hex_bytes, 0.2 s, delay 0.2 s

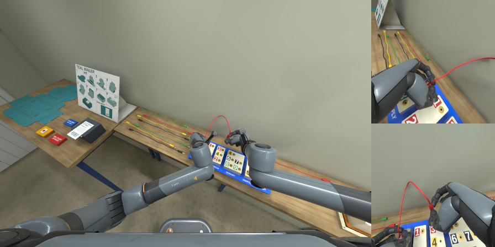R 208 499 356, -54 69 47, 75 15 64, 0, tips 17 35 108, 25 55 109, 6 45 63, -14 43 56. L 105 558 389, 59 69 41, 69 -18 -70, 0, tips 17 -36 106, 24 -51 106, 6 -44 64, -14 -42 56. Base. Head 0 48. Camera 625, 0 74 67, 100 0 0

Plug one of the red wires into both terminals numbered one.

800800800800800800FFF8008008008008008008008008008008008007EE7F3818800800800FFF800800800800800800800800800800800800800800800800800
